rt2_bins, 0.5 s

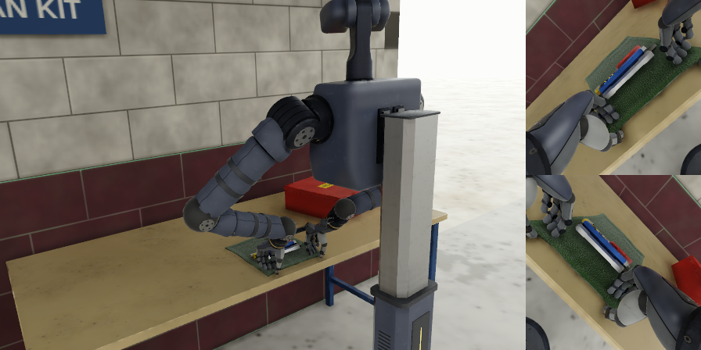R 321 -95 16, 5 1 -100, 98 17 5, 23, tips 14 27 124, 21 66 125, 4 66 125, -12 66 122, -28 68 110. L 332 91 16, 5 -1 -100, -97 22 -6, 22, tips 14 -28 124, 21 -65 126, 4 -66 125, -13 -66 122, -27 -68 109. Base. Camera -714 912 697, 77 -58 -25, -61 -79 -4

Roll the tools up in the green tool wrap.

0 128 128 127 128 127 128 255 130 144 123 127 119 125 128 123 126 128 125 128 128 125 128 128 128 127 128 128 128 234 129 120 126 128 133 127 128 131 127 128 131 128 128 131 128 128 128 128
